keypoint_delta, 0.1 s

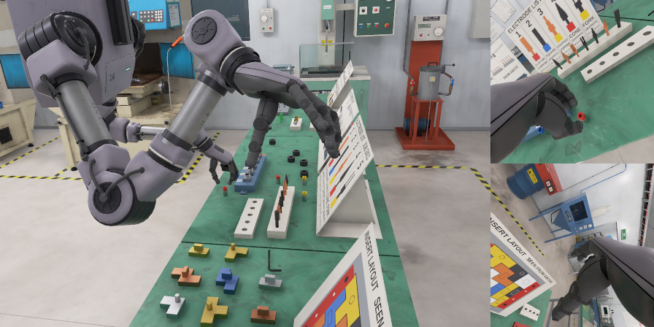R 53 197 513, 1 82 -58, 95 -19 -25, 96, tips 15 -12 123, 26 105 124, 5 106 125, -16 106 122, -40 102 103. L -114 603 1329, 1 100 0, -99 1 11, 30, tips 15 -24 124, 22 -69 126, 5 -69 125, -11 -40 66, -27 -38 59. Base. Camera 666, -2 38 93, 100 6 0

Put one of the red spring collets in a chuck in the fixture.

R500500500 L500502500504500500495500501t500499500i500501500m500501500r500500499l500500500
